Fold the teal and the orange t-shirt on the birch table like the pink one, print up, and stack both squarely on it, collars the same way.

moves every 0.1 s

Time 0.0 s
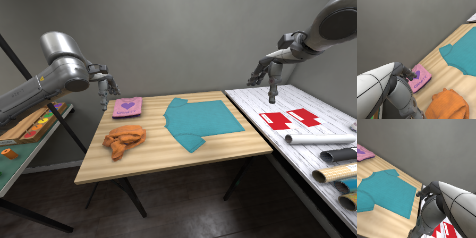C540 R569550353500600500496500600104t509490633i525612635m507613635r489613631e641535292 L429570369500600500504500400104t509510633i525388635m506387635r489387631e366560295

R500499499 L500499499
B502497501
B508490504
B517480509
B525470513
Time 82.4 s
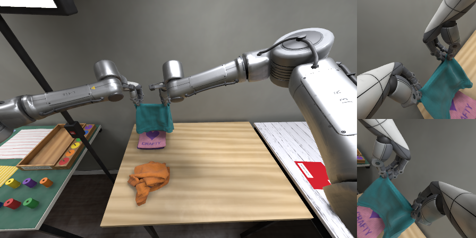C540 R482592396500600505465495594000t518545633i524560636m506561636r489554631e571520334 L447592394500600505473505404000t518454632i525439635m506439634r489443632e375551305

R499498503502500500500t501517493 L499499503502500500500t501488495
R498497506504500501500t501517493 L497498507504500500500t501488495
R497497508505500501500t501517493 L496498508505500501500t501488495
R497497509505500500500t501517493 L496497509505500501500t501488495
R497498509505500500500t501517493 L496497509505500500500t501488495
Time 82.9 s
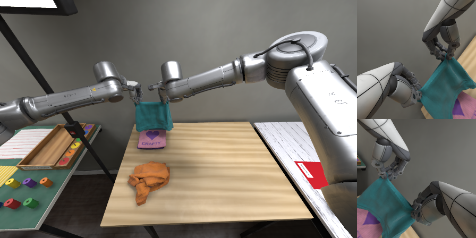C540 R480591400500599511465489593000t518545633i524560636m506561636r489554631e570522334 L445591399499599512473511404000t518454632i525439635m506439634r489443632e375553305

R497499509505500500500t501517493 L496498509505500500500t501488495
R497498510505500500500t501517493 L496498510505500500500t501488495
R497498511506500501500t501517493 L496498511505500500500t501488495
R497498511506500501500t501517493 L496498511506500500500t501488495
R497499511506500500500t501517493 L496499512506500501500t501488495
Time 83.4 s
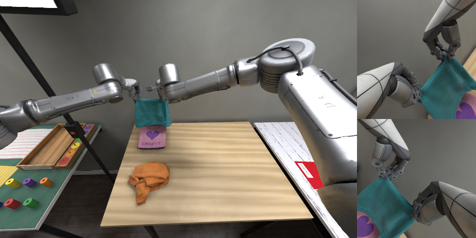C540 R477591407499598521465480592000t518545633i524560636m506561636r489554631e567525335 L442591405499598521473520406000t518454632i525439635m506439634r489443632e375556305

R497499511506500500500t501517493e490509503 L496499512506500500500t501488495
R497499512506500500500t501517493e491508502 L496499512506500500500t501488495
R497499513506500501500t501517493e491511503 L497499512506500500500t501488495
R498500513506500501500t501517493e492512503 L497499513506500501500t501488495
R498500514507500500500t501517493 L497500514507500501500t501488495
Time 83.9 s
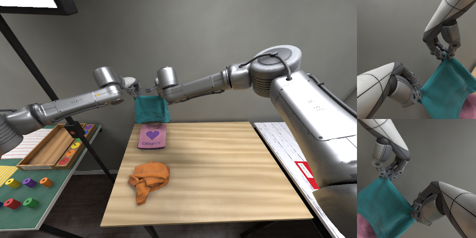C540 R475591414499595530465471589000t518545633i524561636m506561636r489554631e563529336 L440591412499595530473529408000t518454632i525439635m506439634r489443632e377559306

R498501514507500500500t501517493 L497501514507500500500t501488495
R497503515507500501500t501517493 L497502515507500500500t501488495
R498503515507500501500t501517493 L497503515507499500500t501488495
R498504514506500500500t501517493 L497504514507499500500t501488495
R499504512506500500500t501517493 L498505512506500500500t501488495
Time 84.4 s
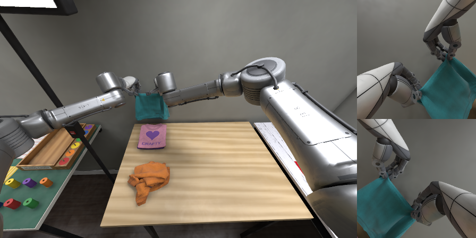C540 R473593424498591542465460585000t518545633i524561636m506561636r489554631e559537337 L437593423498590543473541413000t518454632i525439635m506439634r489443632e379566307

R500505509505500501500t501517493 L499504509504500501500t501488495
R500506506503500501500t501517493 L500505506503500501500t501488495
R501505504502500500500t501517493 L500505503t501488495
R501505502t501517493e494506500 L500505501501500500500t501488495
R501506500t501517493 L501506500t501488495
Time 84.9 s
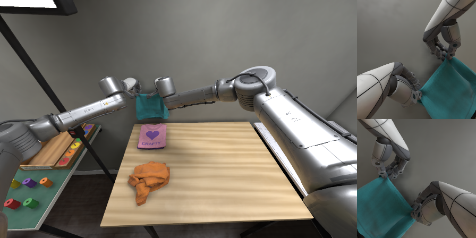C540 R472596428498588547465456583000t518545633i524561636m506561636r489554631e557542338 L436596426498588547472544415000t518454632i525439635m506439634r489443632e381570307

R502507500t501517493 L501507500t501488495
R502508500t501517493 L501507500t501488495
R501507499t501517493 L501508500t501488495
R501507499t501517493 L501508499t501488495e503504501
R502508499t501517493 L501507499t501488495e503502502
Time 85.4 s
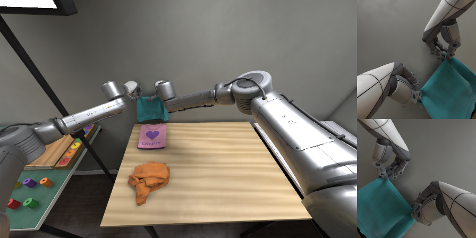C540 R472600428498588547465456583000t518545633i524561636m506561636r489554631e556545338 L437601427498588547472544415000t518454632i525439635m506439634r489443632e382573307

R502508499t501517493 L500506499t501488495
R502507499t501517493 L501507499t501488495
R501507499t501517493 L501507499t501488495
R501507499t501517493 L501507499t501488495
R501507498t501517493 L501507499t501488495
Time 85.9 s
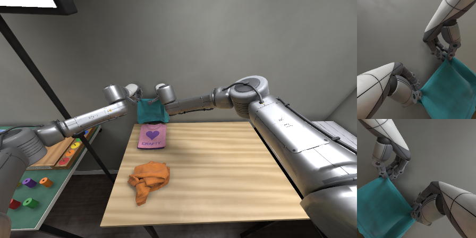C540 R472605429498588547465456583000t518545633i524561636m506561636r489554631e556549338 L437605427498588547472544415000t518454632i525439635m506439634r489443632e383575307

R502506498t501517493 L501506499t501488495
R502503499t501517493 L501503499t501488495
Rt501517493 Lt501488495
Rt501517493 Lt501488495
Rt501517493 Lt501488495
